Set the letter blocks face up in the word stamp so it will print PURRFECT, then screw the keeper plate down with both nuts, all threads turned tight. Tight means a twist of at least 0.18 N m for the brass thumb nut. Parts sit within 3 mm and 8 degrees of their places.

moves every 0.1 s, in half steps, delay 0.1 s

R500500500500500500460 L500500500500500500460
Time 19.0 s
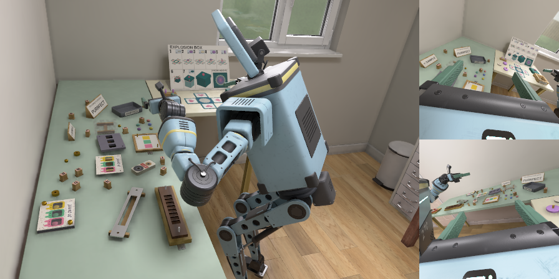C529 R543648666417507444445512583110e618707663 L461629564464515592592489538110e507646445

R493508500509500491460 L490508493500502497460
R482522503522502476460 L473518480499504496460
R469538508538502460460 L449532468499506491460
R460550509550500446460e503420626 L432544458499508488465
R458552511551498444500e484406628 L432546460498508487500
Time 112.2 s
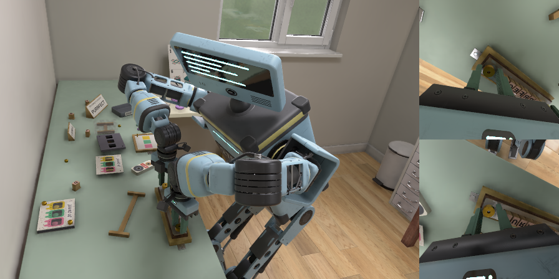C529 R479689497501600500586499449031e436611557 L496688445500600501425500566031e536598391

R500502500500380500500 L500500500500380500500
R500500500500388500488 L502500499500388500487e499476516
R500500500502430499500 L500500500500430500500
R500500500500474500500 L498500501500474500500
L500500500500496500500
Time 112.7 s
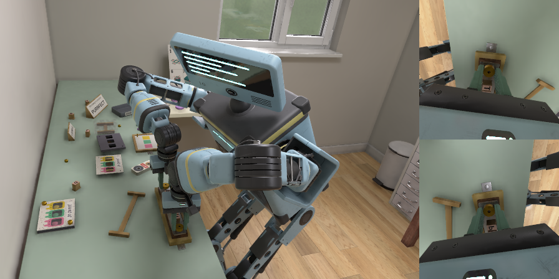C529 R479689497501600501591499541024e436612557 L496688445500600500403500476024e536592394

R500500500500508500500 L500500500500510500500e499510496
R500500500500550500493e502494499 L500500500500550500494e503546470
R500502500500596500504 L500500500500594500500e505562462
R500502500500616500500 L499502498500616500500
R500502500500618500500e502494499 L500502500500618500500
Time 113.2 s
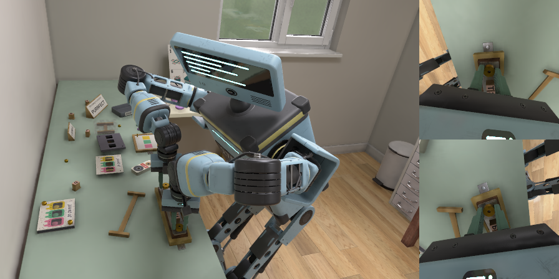C529 R479689497501600500600499509024e436612557 L496688445500600500401500510023e536600390

R500502500500620500500 L500502500500618500500
R500502500501622502500e500494497 L500502500500620500500
R500502500500620500500e503492498 L500502500500620500500
R500502500500620500500 L500502500500620500500
R502502499500620500500e504490495 L500502500500622500500
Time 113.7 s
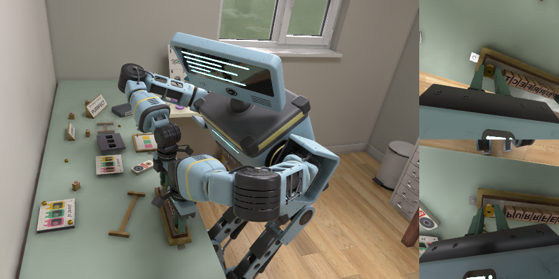C529 R479690497501600500562500421023e437610557 L496688445500600500454500589023e536605387

R502502499501620502500 L500502500500622500500
R502502499501620502500 L500502500502620499500e499510498
R502502499500620500500 L498502501502620499500
R500502497500620500500e500494500 L500502503500620500500
R500502497500622500500 L500502503501620502500
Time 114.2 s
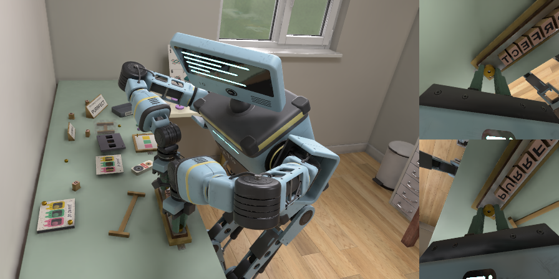C529 R479690498501600501447501415023e437608556 L496688445501600500568500573023e537609386

R500502497498620501500e505488496 L500502503503620500500e501510494
R500502497498618501500 L500502503502620499500
R500502497500618500500e505488494 L500502503502620499500
R498502497501620502500 L500502503502618499500
R498502497501620502500 L501502502502618499500e500508497
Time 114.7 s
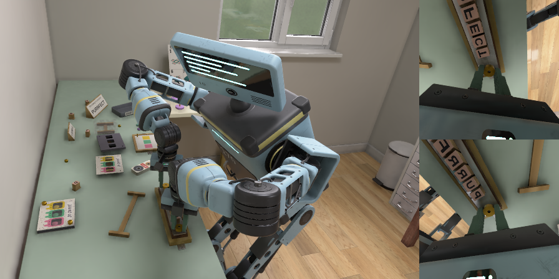C529 R479690498501600501401501510023e438606556 L496688445500600500596500471023e537612385

R498502497500622503500 L501502502502620499500
R499502498500620503500e504488495 L501502502502620499500e502506499
R499502498501620502500 L501502502500620500500
R499502498501620502500e504488495 L501502502500620500500
R499502498501620502500 L501502502502620499500
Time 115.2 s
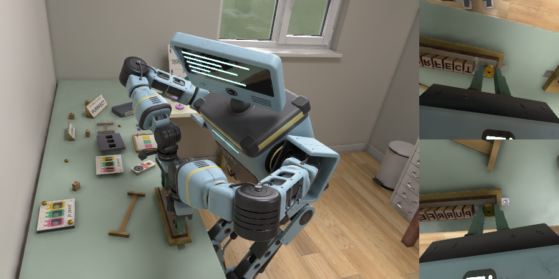C529 R479690497501600500466500594023e439603555 L496689445500600500517500401023e537614384

R497502500501618502500e507486493 L501502502502620499500e500506500
R497502500501610502500 L501502502500612500500
R498502501501570502500 L501502502500570500500
R498500501501528502500 L500502500500526500500
hold
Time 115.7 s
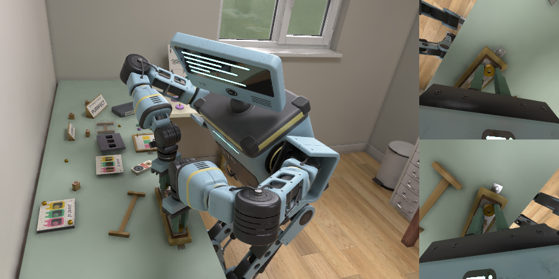C529 R479690497501600500555499584023e440601554 L496689445500600500430500428023e537616383

hold
R500500500500500500510 L500502500499500498510
R500500500500500500508 L500502500499500498508
hold
hold
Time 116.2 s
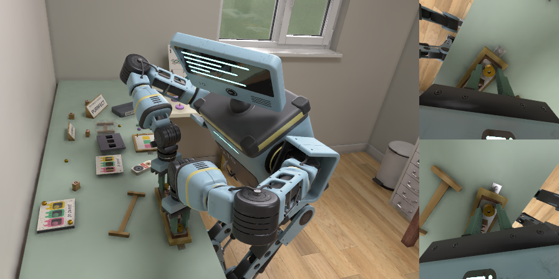C529 R479690497501600500559499581031e440601554 L496689445501600500427500432031e537616383

R500500500500490500500 L500500500501490502500
R500502500500450500500 L500500500501450502500e501494502
R500502500500408500500 L500498500500406500500
R500500500500386500500e497508500 L498498501500386500500e498490504
R500500500500380500500 L500500500500380500500
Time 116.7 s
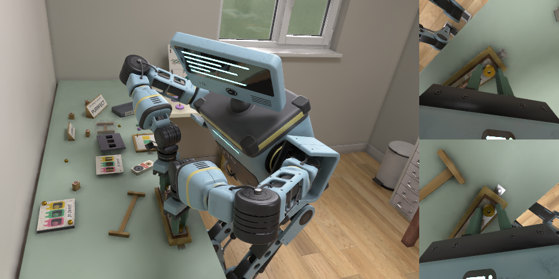C529 R479690497501600500528499596031e439602554 L496689445500600500455500411031e537615383

R500500500500380500500 L500500500500380500500e500490503
R500500500499380498500e498508504 L500500500500382500500
R500500500499380498500 L500500500500382500500
R500500500500382500500 L500500500500380500500e500490503
R500500500500382500500 L500500500500382500500
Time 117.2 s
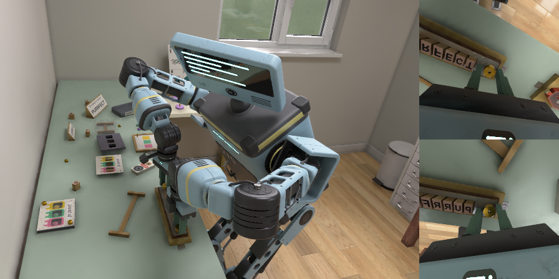C529 R479690497501600500426500567031e439604555 L496689445500600500560500420031e537613384

R500500500500380500500e497508502 L499498498500380500500
R500500500499382498500 L500500500500380500500
R500500500499380498500e498508501 L500500500500380500500e501488504
R500500500500380500500 L500500500500382500500
R500500500500380500500 L500500500500380500500e499486506
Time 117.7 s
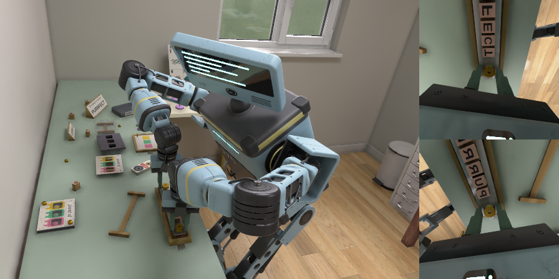C529 R479690497501600500407501465031e438607556 L496689445501600500598499517031e537610385

R500500500502382499500 L500500500500380500500
R500500500499382498500e500508500 L500500500500382500500
R500500500499380498500 L500500500500382500500
R500500500500380500500e498504501 L500500500500380500500e499486506
R500500500500382500500 L500500500500380500500
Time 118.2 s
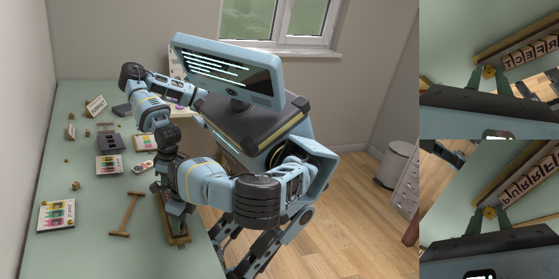C529 R479690497501600500491500400031e437609557 L496689445501600500528499596031e537608386

R500500500500380500500e498504501 L500500500500380500500e499482508
R500502500500382497500 L500500500499382498500
R500500500500380500500e498504501 L500500500499382498500
R500500500500382500500 L500500500500382500500
R500500500500380500500e500504500 L500500500498380501500e497482510
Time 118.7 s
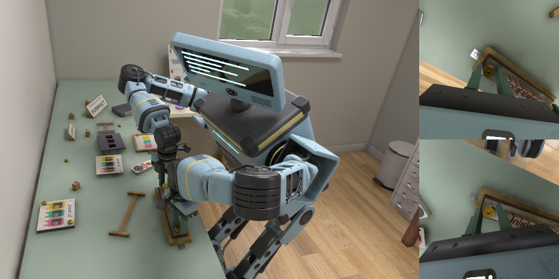C529 R479690497501600500585499447031e436611557 L496689445501600500427500568031e536604388

R500500500499380498500 L500500500500380500500
R500500500499390498488e500500503 L501500502500390500488
R500500500500430500500 L500500500500430500500
R500500500501472502500 L500500500500474500500
R500500500
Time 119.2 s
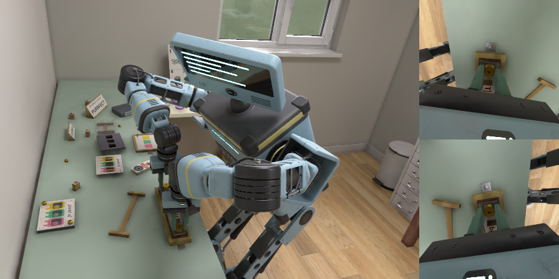C529 R479690497501600500592499539024e436612557 L496689445500600500402500479023e536601389

R500500500500508500500 L500500500500508500495
R500500500500550500493 L500500500500550500500
R500500500500594500504 L500500500500594500500e501508494
R500500500500614500500 L500500500500614500500
R500500500500618500500e503492498 L500500500500618500500
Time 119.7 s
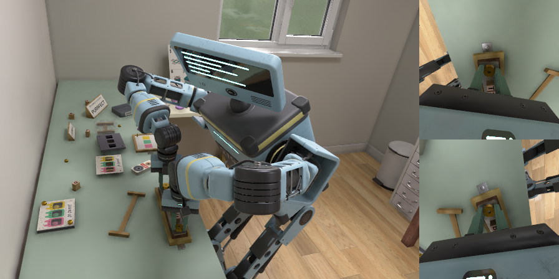C529 R479690497501600501599499517023e436612557 L496689445500600500400500502023e536602389

R500500500501620502500 L500500500500620500500
R500500500501620502500 L500500500500620500500e501512494
R500500500500618500500e503494498 L500500500500618500500
R500500500500620500500 L500500500500618500500
R500500500501620502500e502492496 L500500500500620500500e501514494
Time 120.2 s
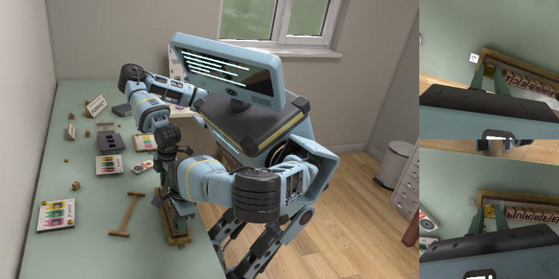C529 R479690497501600500551500414023e437610557 L496689445500600500466500594023e536606387

R500500500501618502500 L500500500500620500500
R502500499501618502500e504490495 L501500502500620500500e499508496
R502502499500618500500 L500502503500618500500
R500502497500620500500e502490496 L500502503500620500500e499508498
R500502497500620500500 L500502503502620499500
